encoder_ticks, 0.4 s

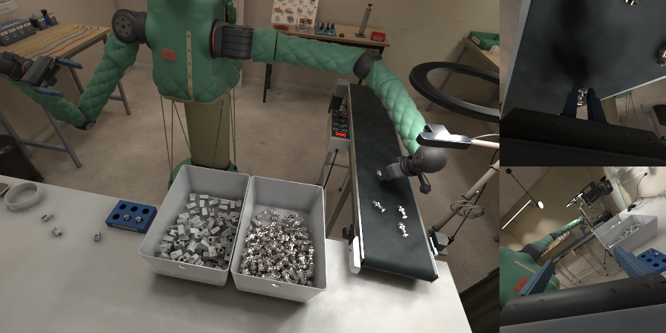R joints 19 32 9 133 -62 79 -7, 527 -211 391, -1 100 -7, 92 -2 -39, 110. L joints 108 99 -116 82 -85 109 15, 410 909 124, -41 -23 -88, 50 -87 -1, 17. Torso joints 629. Base. Camera 1195 532 822, -70 -13 -70, -22 97 5
2266,2409,2154,3558,1345,2945,1972,110,3272,3175,734,2986,1077,3284,2215,17,629,0,0,2048

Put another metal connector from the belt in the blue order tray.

2264,2409,2153,3557,1344,2945,1970,110,3314,3216,760,3161,1036,3222,2343,0,630,0,0,2048
